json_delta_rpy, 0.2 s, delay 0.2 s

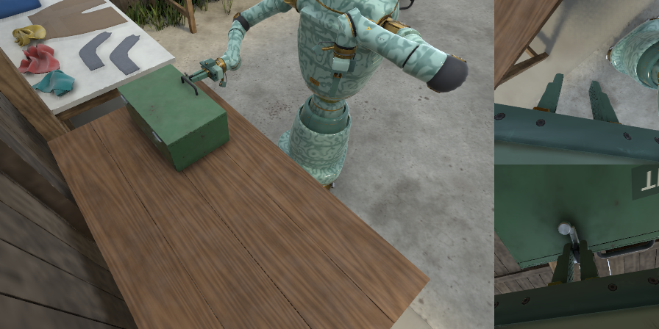R 639 -266 137, 100 1 0, -1 100 5, 10. L 349 230 240, 14 10 -98, -81 -56 -17, 40. Base. Camera 1047 667 863, -35 -48 -81, -79 61 -2

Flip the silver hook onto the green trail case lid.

{"right": {"rotation": {"roll": 0.3, "pitch": 0.1, "yaw": -0.1}, "grip": 0.27}}
